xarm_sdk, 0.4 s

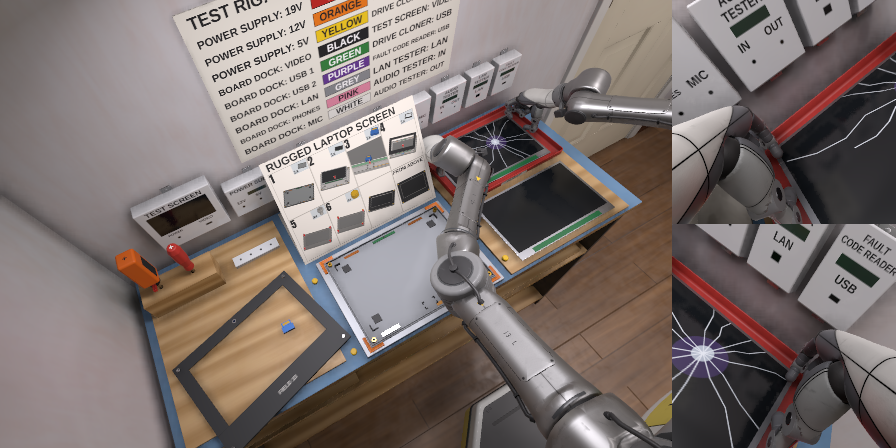R 842 -361 818, 9 11 -99, 98 18 11, 25, tips 15 23 122, 17 81 123, 6 47 80, -11 43 71. L 848 -58 818, 9 -12 -99, -97 22 -12, 24, tips 15 -24 122, 17 -81 124, 7 -47 80, -11 -44 72. Base. Camera 272 481 1726, 51 -17 -85, -47 -88 -10
right.set_servo_cartesian([842.3, -361.4, 817.9, 173.8, -5.3, 101.3])
right.set_gripper_position(204)
right.move_thumb(15.2, 22.8, 121.5)
right.move_index(16.6, 80.8, 123.1)
right.move_middle(6.4, 47.1, 79.8)
right.move_ring(-10.6, 43.4, 71.4)
left.set_servo_cartesian([847.9, -57.8, 818.0, -173.3, -5.7, -103.3])
left.set_gripper_position(197)
left.move_thumb(15.3, -23.5, 121.6)
left.move_index(16.6, -80.7, 123.5)
left.move_middle(6.8, -46.9, 80.0)
left.move_ring(-10.7, -43.5, 71.6)
base.move(0.0, 0.0, 0.0)

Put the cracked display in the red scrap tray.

right.set_servo_cartesian([842.6, -362.5, 819.6, 173.9, -5.3, 101.2])
right.set_gripper_position(196)
right.move_thumb(15.2, 23.4, 121.0)
right.move_index(16.6, 80.6, 124.0)
right.move_middle(6.5, 47.2, 79.4)
right.move_ring(-10.6, 43.3, 71.5)
left.set_servo_cartesian([848.4, -57.9, 819.6, -173.3, -5.7, -103.0])
left.set_gripper_position(199)
left.move_thumb(15.4, -23.3, 121.7)
left.move_index(16.6, -80.5, 123.6)
left.move_middle(6.8, -46.9, 80.1)
left.move_ring(-10.7, -43.5, 71.8)
base.move(0.1, -0.2, 0.0)
